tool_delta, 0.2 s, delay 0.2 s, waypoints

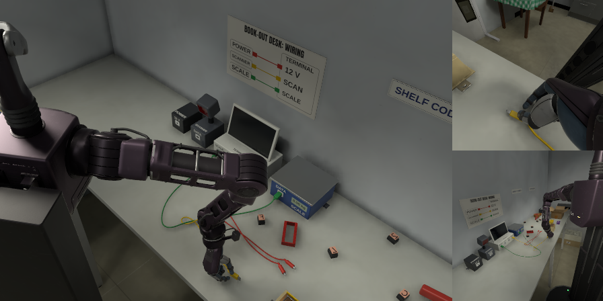R 23 1116 668, 56 83 3, -55 40 -74, 0, tips 15 30 103, 13 49 105, 5 37 62, -8 33 55, -18 33 50. Base. Camera 1139, 1 68 74, 100 -1 0

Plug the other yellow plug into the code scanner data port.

R497490511499500499507t495493502i499504501m500500500r500500500l500500501 B500500500
